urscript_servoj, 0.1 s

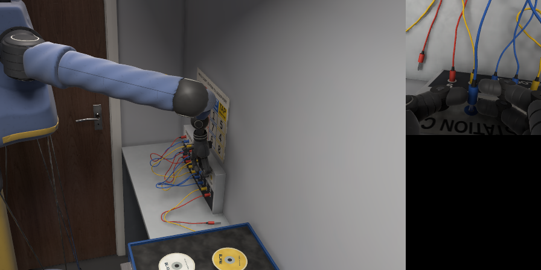R joints 85 48 -110 104 -66 -14 61, 729 -311 161, 9 -2 -100, 12 99 -1, 12, tips 0 -19 159, 15 16 160, -15 15 160. Torso joints 946. Base. Camera -64 -1661 1144, 45 77 -45, 88 -48 6
servoj([1.4834, 0.8304, -1.9121, 1.8069, -1.1563, -0.2411, 1.0678])
rq_move(235)
set_thumb([0.000, -0.019, 0.159])
set_index([0.015, 0.016, 0.160])
set_middle([-0.015, 0.015, 0.160])
set_torso([0.946])
set_base([0.000, 0.000, 0.0000])

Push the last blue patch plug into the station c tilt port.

rq_move(225)
set_thumb([0.000, -0.022, 0.159])
set_index([0.015, 0.019, 0.159])
set_middle([-0.015, 0.019, 0.160])
set_base([0.000, 0.000, 0.0002])
